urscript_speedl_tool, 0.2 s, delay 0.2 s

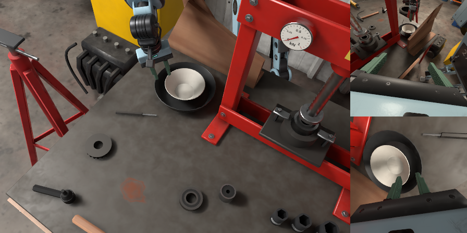R -35 843 715, 24 97 -6, -94 22 -25, 36. L 588 622 758, -82 57 -6, 0 11 99, 110. Camera 947, 1 84 54, 100 -1 0

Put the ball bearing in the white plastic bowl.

speedl(in_tool([0.042, 0.037, -0.003, -0.15, -0.25, -0.62]), a=5) # right
rq_move(171) # right
speedl(in_tool([0.000, 0.000, 0.000, 0.00, 0.00, 0.00]), a=5) # left
rq_move(0) # left
